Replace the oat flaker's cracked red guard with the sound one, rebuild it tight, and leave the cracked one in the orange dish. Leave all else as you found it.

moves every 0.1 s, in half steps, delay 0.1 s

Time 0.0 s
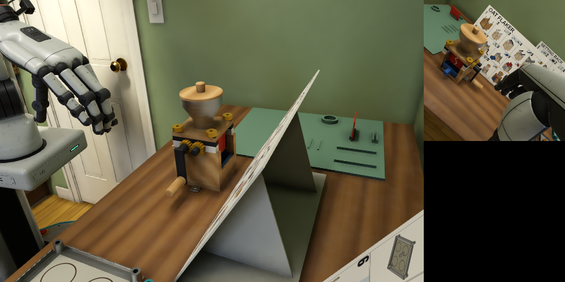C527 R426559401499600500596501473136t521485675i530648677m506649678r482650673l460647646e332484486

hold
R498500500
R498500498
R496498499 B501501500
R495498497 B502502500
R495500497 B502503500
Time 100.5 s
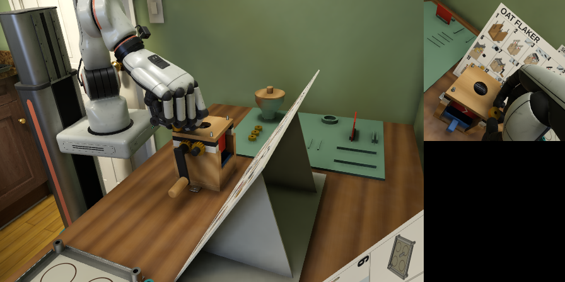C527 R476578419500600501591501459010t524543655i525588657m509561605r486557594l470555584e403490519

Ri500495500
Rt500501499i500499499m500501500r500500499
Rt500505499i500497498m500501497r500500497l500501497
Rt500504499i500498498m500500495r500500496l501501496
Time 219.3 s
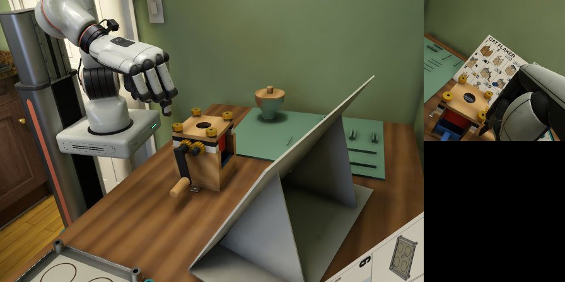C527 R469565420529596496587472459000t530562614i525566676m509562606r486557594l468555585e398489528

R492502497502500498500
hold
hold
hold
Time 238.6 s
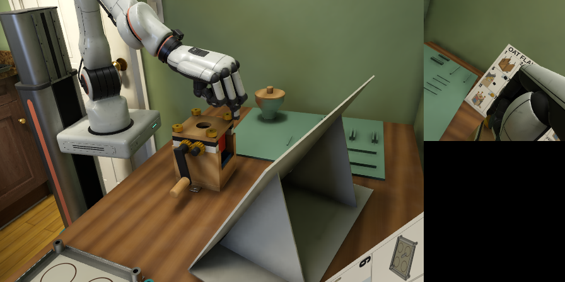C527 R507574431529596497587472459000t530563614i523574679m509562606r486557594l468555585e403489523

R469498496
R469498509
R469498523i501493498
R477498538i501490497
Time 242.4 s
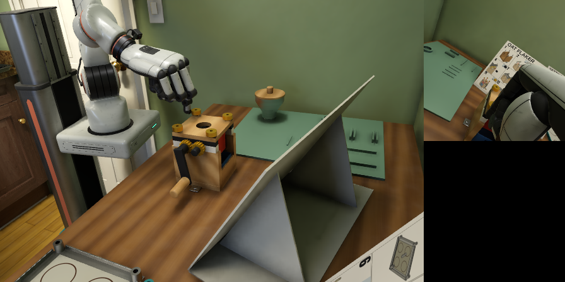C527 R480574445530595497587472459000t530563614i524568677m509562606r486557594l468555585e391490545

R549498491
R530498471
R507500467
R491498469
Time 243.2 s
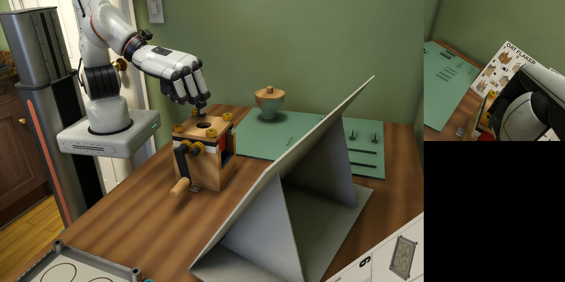C527 R486574438530595497587472459000t530563614i523575679m509562606r486557594l468555585e394489537

R469500508
R471500524i501491497
R479500539i502489497
R501500552i502488496
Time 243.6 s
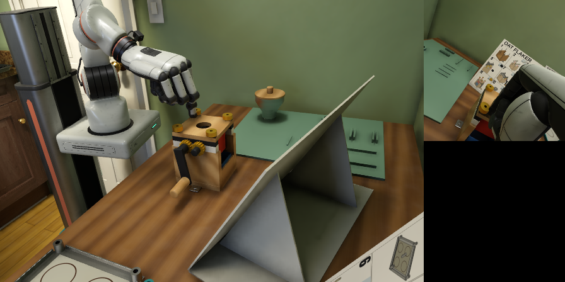C527 R480574439530595495586471458000t530563614i523575679m509562606r486557594l468555585e393489540

R530498554i501491497
R546500524i501496499
R547500491i500500501
R528500472i499503501
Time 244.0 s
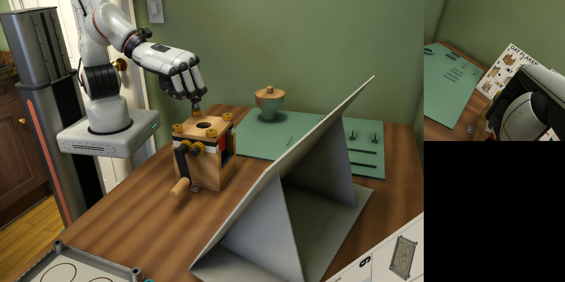C527 R486574447529596496587472459000t530563614i525565676m509562606r486557594l468555585e390490545

R507498465i499503501
R491498467
R483500468
R477500477
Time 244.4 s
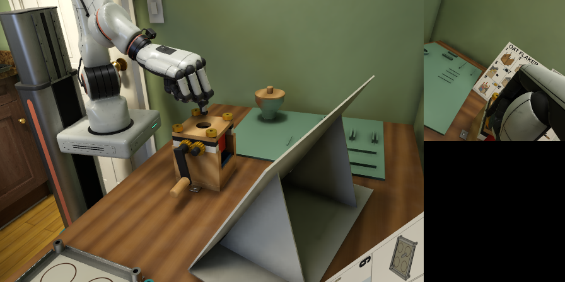C527 R489574441529596497587472459000t530563614i524572678m509562606r486557594l468555585e394489538

R472498486
R469498496i501493498
R469500509
R469500525
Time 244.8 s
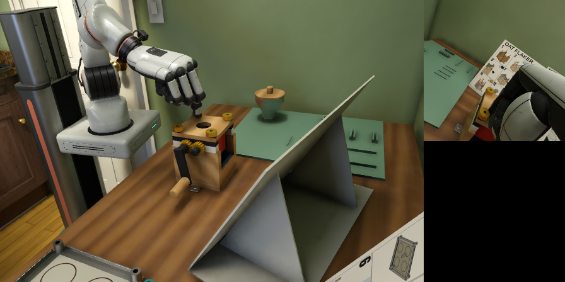C527 R483574438530595496586471459000t530563614i523576679m509562606r486557594l468555585e394489538

R477500540i502490497
R501500552i502489497
R528500553i502491497
R543500520i500499500
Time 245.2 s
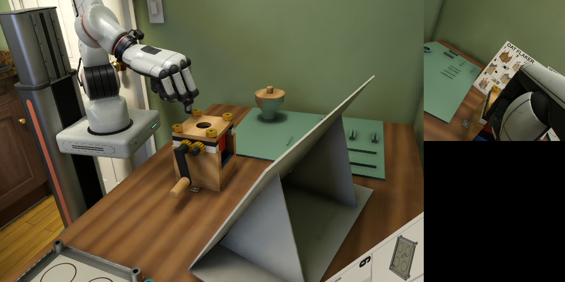C527 R481574445530595496586471459000t530563614i525565676m509562606r486557594l468555585e391490545

R547500491i499502501
R528500472i499503501
R505498465i499503501
R492498469
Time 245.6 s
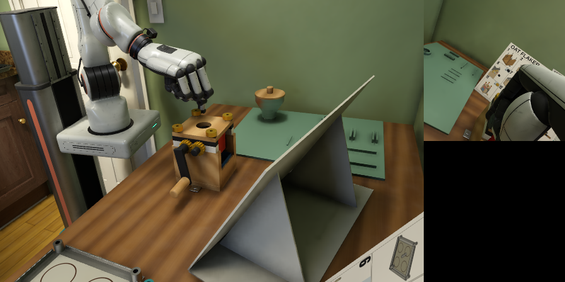C527 R489574444529596497587472459000t530563614i525566676m509562606r486557594l468555585e392489540

R484498470i500501500
R476498475i500497499
R471498484i501495498
R467500497
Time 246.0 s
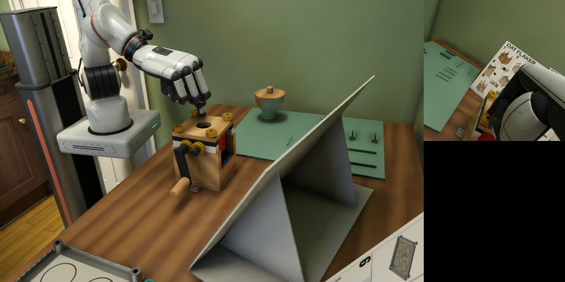C527 R487574438530595497587472459000t530563614i523573678m509562606r486557594l468555585e394489537

R467500511i501492498
R469500527i501493498
R475500538i502491497
R488500532i501493497
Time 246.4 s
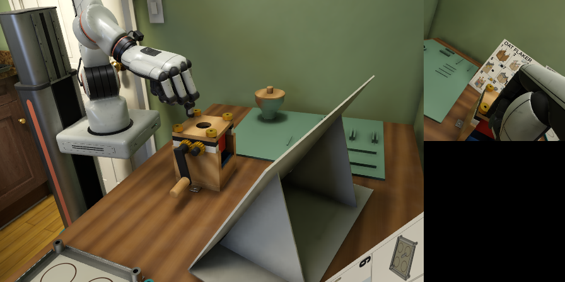C527 R480574439530595495586471458000t530563614i524569677m509562606r486557594l468555585e393489540

Ri501493498
Ri500501500
Ri500502501
R498500500i499504502
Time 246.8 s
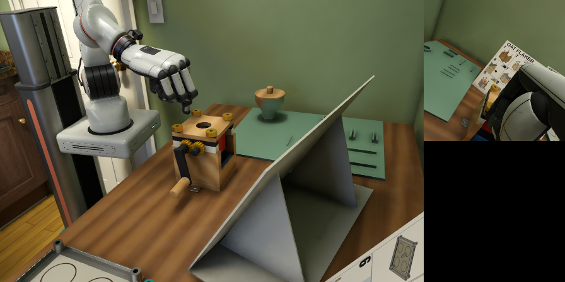C527 R480574443530595496587471459000t530563614i525563675m509562606r486557594l468555585e392490544

Ri500501501
R510498511i499502501
R533498530
R546500524
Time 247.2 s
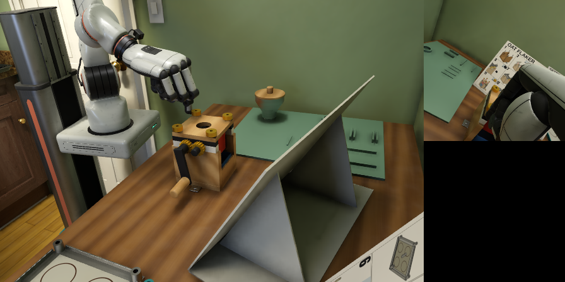C527 R480574444530595496587472459000t530563614i525566676m509562606r486557594l468555585e392490544

R543500492i499504501
R525500466i500501500
R507498463
R489498465i500499500
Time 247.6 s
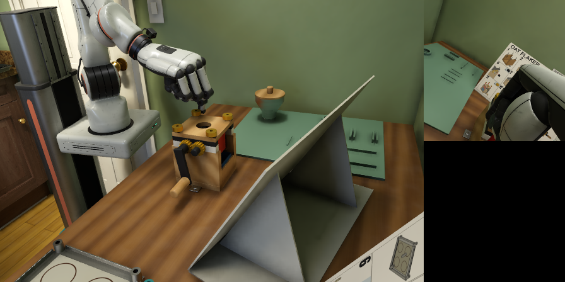C527 R489574443529596497587472459000t530563614i525567676m509562606r486557594l468555585e393489540

R478500473i500498500
R473498484i501493498
R469500492i501494498
R464500503i501492498
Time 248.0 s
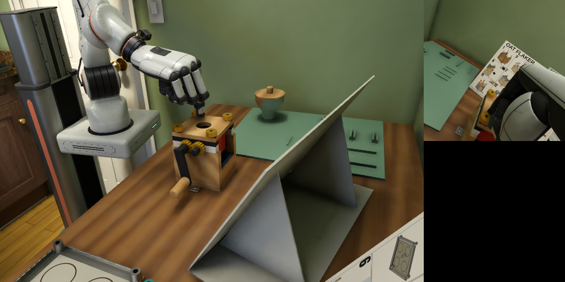C527 R486574438530595496587471459000t530563614i523574679m509562606r486557594l468555585e394489537

R464500513i501491497
R472500528i502490497
R484500545i501493498
R484492527
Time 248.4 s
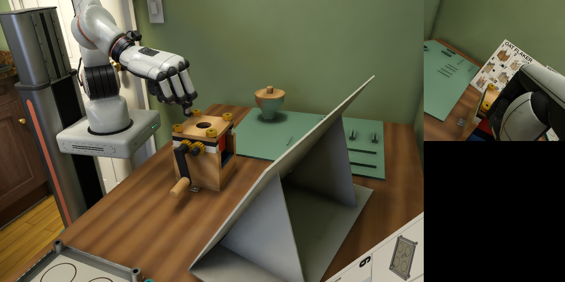C527 R479574441530595496586471459000t530563614i525566676m509562606r486557594l468555585e393489542

R471480478i500502501
R460470433
R461466411i499503501
R465470412
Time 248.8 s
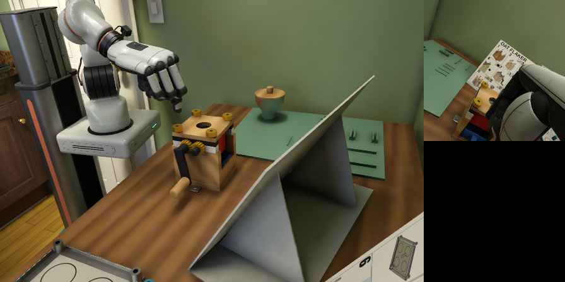C527 R473569435530595496586471459000t530563614i525566676m509562606r486557594l468555585e394490542

R473480423
R482488442i500501500
R489496465
R494498485
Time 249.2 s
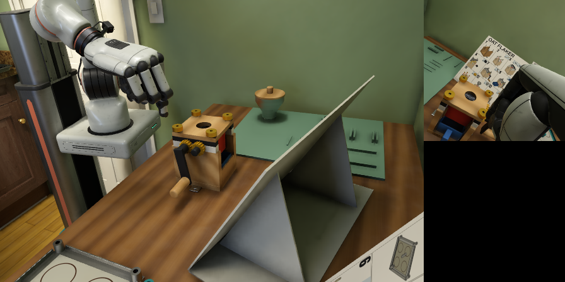C527 R468565420530595497587472459000t530563614i525566676m509562606r486557594l468555585e398489529

hold
hold
hold
hold
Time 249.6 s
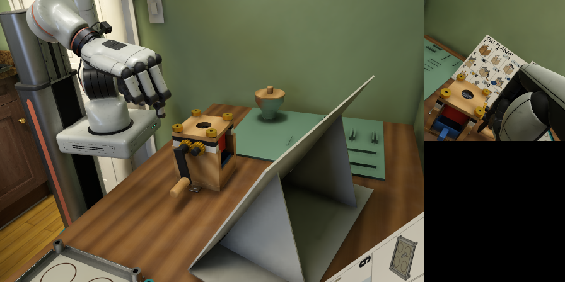C527 R467565419530595497587472459000t530562614i525565676m509562606r486557594l468555585e398489527

R503512506
R506524511
R506528513
R506524513
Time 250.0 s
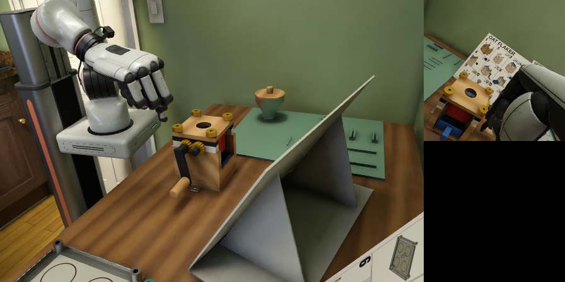C527 R468569420530595497587472459000t530562614i525565676m509562606r486557594l468555585e398489528

R506524513
R508520513
R520512525
R535504535
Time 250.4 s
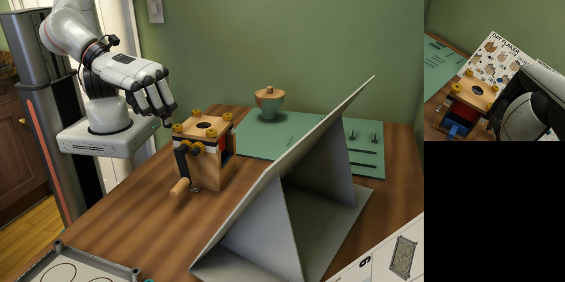C527 R470574423530595497587472459000t530562614i525565676m509562606r486557594l468555585e398489528

R546500514
R546498479
R525498464i499502501
R503500465
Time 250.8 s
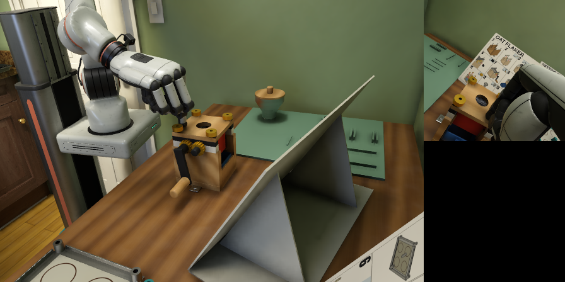C527 R479574423529596497587472459000t530562614i525565676m509562606r486557594l468555585e398489527

R490498471i499503501
R482498472
R477498479
R473500482
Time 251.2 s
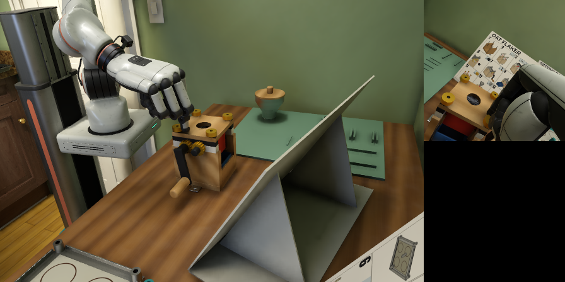C527 R478574418530595497587472459000t530563614i523574679m509562606r486557594l468555585e400489522

R465500483i501494498
R458500490i501493498
R458498520i501493498
R471498553
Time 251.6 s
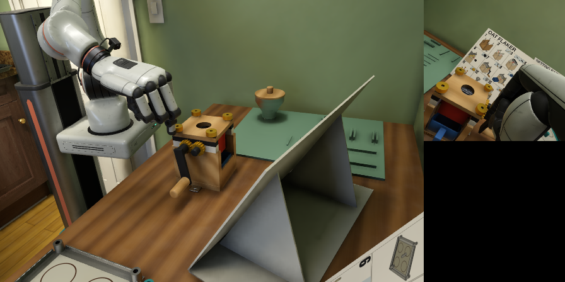C527 R472574415530595496587471459000t530563614i524569677m509562606r486557594l468555585e400490521

R509498565i500499500
R546498556i500501500
R563500519
R556500484
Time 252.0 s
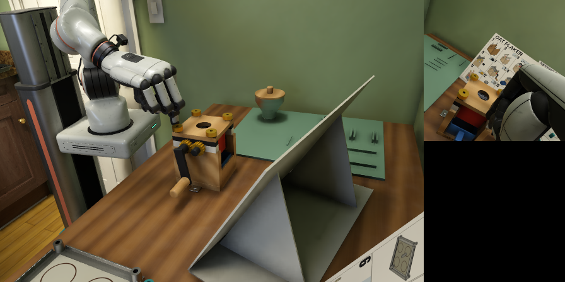C527 R475574427530595496587471459000t530562614i525566676m509562606r486557594l468555585e397489531

R531500463
R506498461
R484498470
R473498480
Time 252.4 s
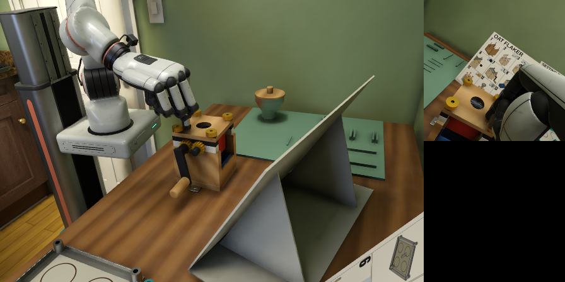C527 R480574420529596497587472459000t530562614i525566676m509562606r486557594l468555585e400489524

R469498482i499502501
R469500480i499500500
R463500479i500496499
R456500488i501493498
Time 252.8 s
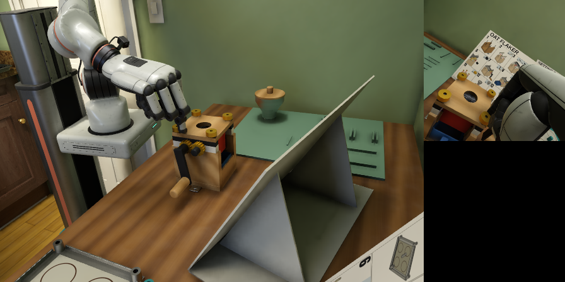C527 R476574416530595496587471459000t530563614i523574679m509562606r486557594l468555585e400489521

R458500520i501492498
R471498555i501497499
R509498565i500499500
R548498554
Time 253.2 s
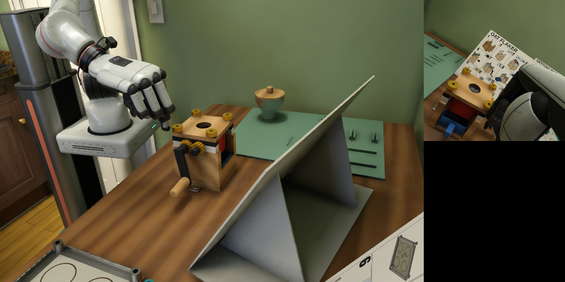C527 R468574422530595496586471459000t530563614i525566676m509562606r486557594l468555585e398489526

R563500519
R556498484
R533500465i500501500
R508500460
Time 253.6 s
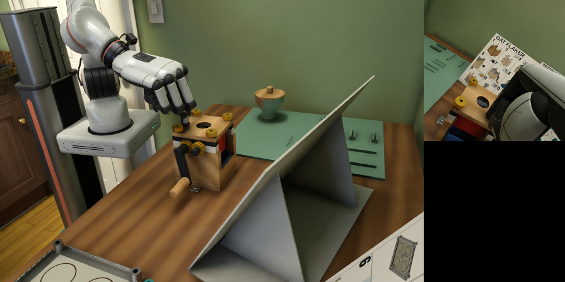C527 R480574424529596497587472459000t530563614i524567677m509562606r486557594l468555585e398489528

R484498470
R471498480i500499500
R472498486i499503501
R473498484
